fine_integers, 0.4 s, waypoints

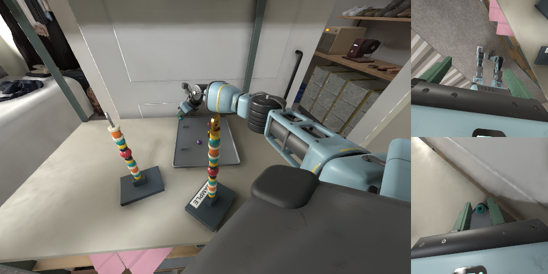R 780 -431 44, 66 17 -73, 26 -97 1, 33. L 318 181 287, 0 0 -100, 0 -100 0, 110. Base. Head -43 40. Camera 182 -58 465, 56 -52 -65, -68 -73 0
78005,-43087,4427,-28222,-3808,-11106,3335,31778,18066,28701,-31409,1,17,11000,0,0,0,-7466,7038

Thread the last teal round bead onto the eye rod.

77900,-42782,2414,-28238,-3645,-11055,3335,31780,18062,28706,-31409,-1,17,11000,-4,-4,-1,-7442,7038
